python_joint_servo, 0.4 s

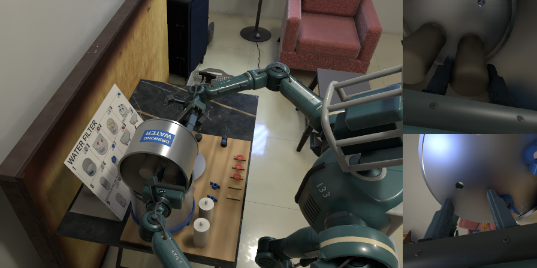R joints 97 51 -102 83 10 59 -39, 523 -109 1064, -1 100 1, 53 1 -85, 50. L joints 78 38 -79 84 -22 46 -78, 532 -1 1010, 1 -99 -12, -100 -1 2, 46. Torso joints 295. Base. Camera 333 682 1836, 12 -72 -69, -98 -20 3
right.servo_j([1.696, 0.888, -1.786, 1.455, 0.167, 1.027, -0.684])
right.gripper.move(0.050)
left.servo_j([1.365, 0.657, -1.372, 1.458, -0.387, 0.796, -1.364])
left.gripper.move(0.046)
torso.move(0.295)
base.move(0.000, 0.000, 0.000)

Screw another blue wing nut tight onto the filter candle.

right.servo_j([1.623, 0.837, -1.768, 1.364, 0.166, 1.059, -0.747])
left.servo_j([1.364, 0.656, -1.369, 1.456, -0.384, 0.801, -1.368])
left.gripper.move(0.036)
